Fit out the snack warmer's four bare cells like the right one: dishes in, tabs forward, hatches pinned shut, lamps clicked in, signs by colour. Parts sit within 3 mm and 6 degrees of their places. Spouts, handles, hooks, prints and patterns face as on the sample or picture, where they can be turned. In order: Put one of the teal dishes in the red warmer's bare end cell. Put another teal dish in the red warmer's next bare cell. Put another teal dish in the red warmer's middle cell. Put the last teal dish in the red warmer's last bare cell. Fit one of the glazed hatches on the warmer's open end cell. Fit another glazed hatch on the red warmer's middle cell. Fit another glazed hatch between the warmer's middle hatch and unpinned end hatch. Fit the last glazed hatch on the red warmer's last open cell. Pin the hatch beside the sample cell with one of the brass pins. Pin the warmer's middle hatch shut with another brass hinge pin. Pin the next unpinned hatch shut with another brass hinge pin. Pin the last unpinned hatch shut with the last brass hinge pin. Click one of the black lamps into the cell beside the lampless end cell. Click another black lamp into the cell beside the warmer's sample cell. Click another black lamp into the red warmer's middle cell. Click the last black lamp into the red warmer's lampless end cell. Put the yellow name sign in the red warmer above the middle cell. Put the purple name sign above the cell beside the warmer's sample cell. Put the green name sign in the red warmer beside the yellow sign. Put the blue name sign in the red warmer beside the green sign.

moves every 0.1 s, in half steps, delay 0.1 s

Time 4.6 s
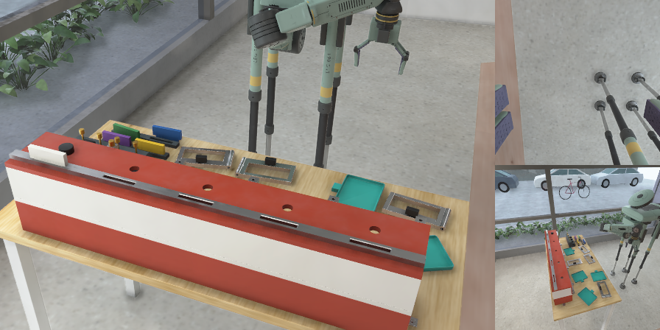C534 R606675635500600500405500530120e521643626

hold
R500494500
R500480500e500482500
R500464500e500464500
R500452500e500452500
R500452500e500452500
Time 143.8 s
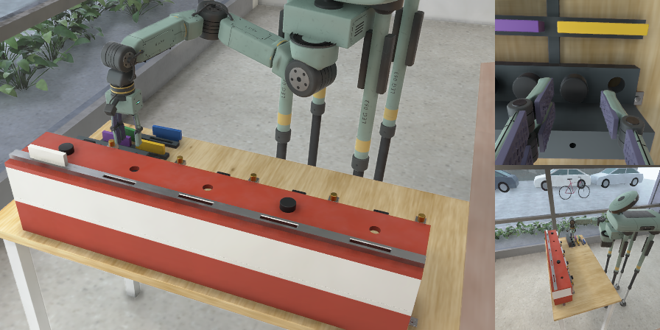C534 R423710586501600500594500465046e479648657

R499500498
hold
hold
R502508499
R502518499
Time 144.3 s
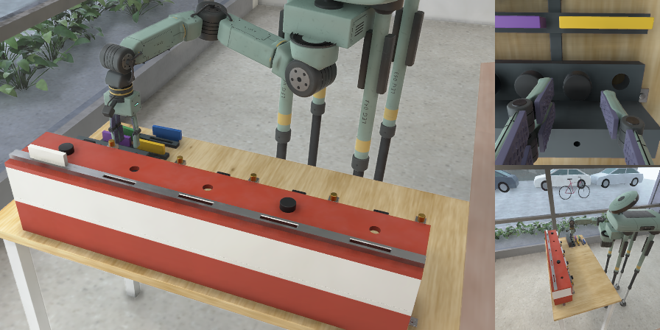C534 R423710586500600500593500464046e479648657

R501532497
R501540497
R500536500
R500526500500502500476
R500514500
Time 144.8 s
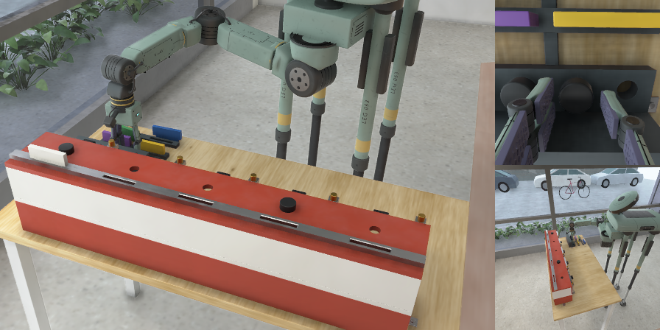C534 R423719586500600500593500464046e478652657

hold
hold
hold
hold
hold
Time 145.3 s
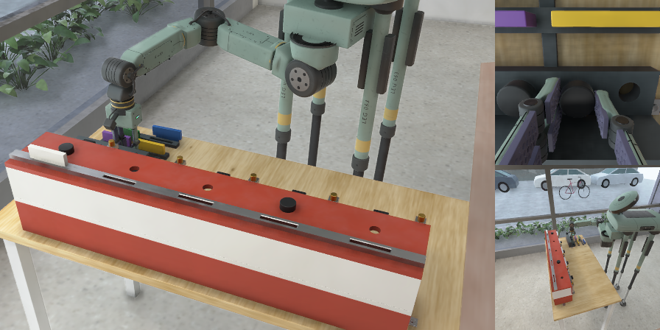C534 R423720585500600500593500464032e478653657

hold
R500488500
R500470500
R501444502
R504426502
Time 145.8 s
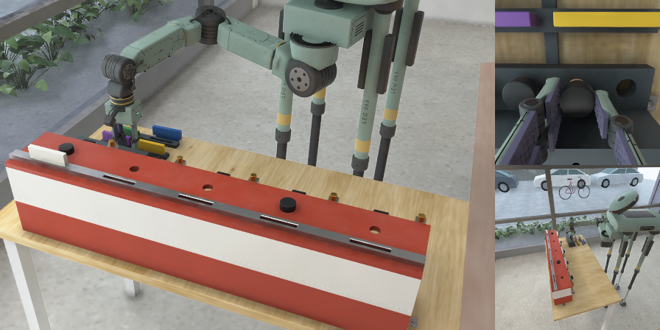C534 R423716585500600500593500464032e478652657

R507412503
R515406504
R522400507
R528402505500496500500
R531408489499488498500
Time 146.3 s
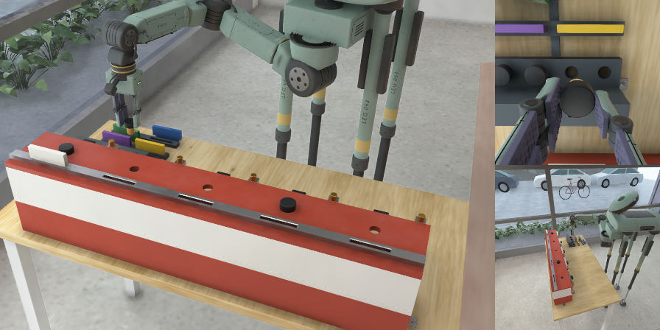C534 R426692587499600500593501464032e482640657

R531424464499476498500
R528436428502458499500
R528444399502442499500
R526454381500432500500
R522464376498430501500
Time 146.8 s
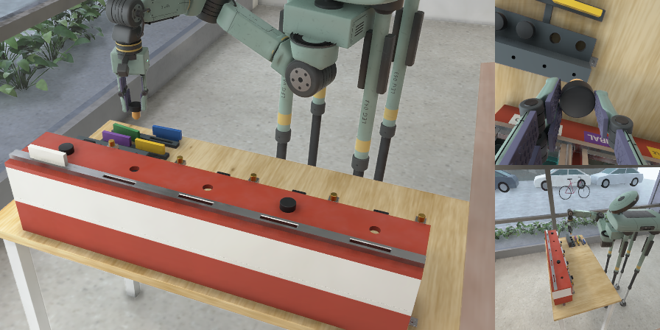C534 R434673570500600500600500499032e480632649

R521474377500432500500
R519478374500430500500
R517480372500428500500
R517482372498430501500
R519484374498430501500
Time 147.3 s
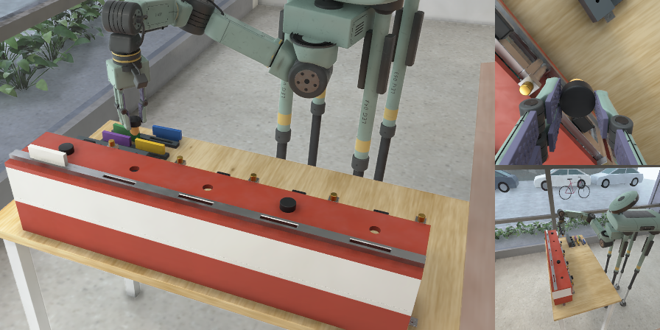C534 R439666538500600501581499559032e470631622

R516488381498434501500
R513494395498442501500
R510500411498450501500
R507510442498468501500
R505514468498482501500
